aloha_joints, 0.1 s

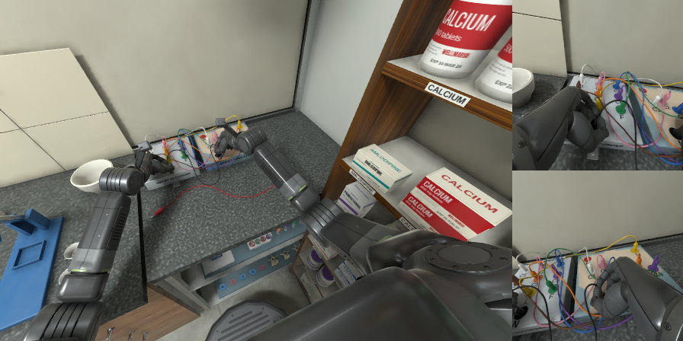R joints 37 12 -22 80 23 -55 57, 643 -93 74, 27 63 -72, 93 -37 2, 0, tips 19 40 105, 20 49 106, 7 45 63, -10 43 56, -22 42 51. L joints 35 13 -27 82 20 -53 64, 634 79 60, 29 -63 -72, -92 -40 -2, 1, tips 24 -35 106, 19 -56 108, 7 -45 63, -10 -43 56, -22 -42 51. Torso joints 381. Base. Camera 62 -29 572, 62 -25 -74, -37 -93 0
[0.615, 0.221, -0.464, 1.423, 0.347, -0.920, 1.123, 0.01, 0.024, -0.035, 0.106, 0.019, -0.056, 0.108, 0.007, -0.045, 0.063, -0.010, -0.043, 0.056, -0.022, -0.042, 0.051, 0.639, 0.204, -0.386, 1.397, 0.403, -0.961, 1.002, 0.00, 0.019, 0.040, 0.105, 0.020, 0.049, 0.106, 0.007, 0.045, 0.063, -0.010, 0.043, 0.056, -0.022, 0.042, 0.051, 0.381, 0.000, 0.000, 0.000]

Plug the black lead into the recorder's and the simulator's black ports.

[0.611, 0.220, -0.464, 1.423, 0.345, -0.921, 1.123, 0.00, 0.022, -0.056, 0.093, 0.023, -0.036, 0.094, 0.007, -0.044, 0.063, -0.011, -0.043, 0.056, -0.021, -0.041, 0.052, 0.636, 0.202, -0.386, 1.401, 0.398, -0.967, 1.004, 0.00, 0.022, 0.062, 0.090, 0.025, 0.030, 0.090, 0.007, 0.044, 0.063, -0.010, 0.043, 0.056, -0.021, 0.041, 0.052, 0.380, 0.000, 0.000, 0.000]
